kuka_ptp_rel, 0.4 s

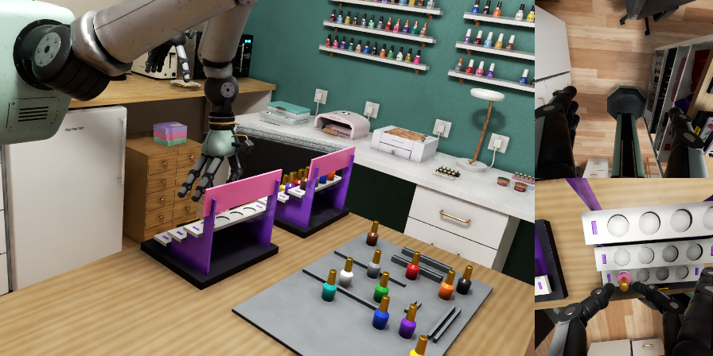R joints -27 130 17 137 -63 10 -23, 363 -375 977, -2 -17 -98, -100 4 1, 24, tips 0 -21 145, 23 102 130, 0 20 147, -23 102 130. L joints 135 7 -128 78 -71 50 -116, 585 79 1158, 0 0 -100, 0 -100 0, 126, tips 0 76 145, 23 -74 147, 0 -74 147, -23 -74 147. Torso joints 731. Base. Camera -410 -1034 1397, 77 54 -34, 61 -78 14

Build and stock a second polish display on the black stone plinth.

R: PTP_REL {A1 19.38, A2 -0.51, A3 -6.92, A4 -2.71, A5 -7.63, A6 12.65, A7 -9.75}
R: SET_ring({ring_x 0.0, ring_y 1.2, ring_z -0.2})
L: PTP_REL {A1 -0.22, A2 -0.09, A3 -0.04, A4 -0.12, A5 0.10, A6 -0.09, A7 0.04}
SET_torso({t1 1.4})
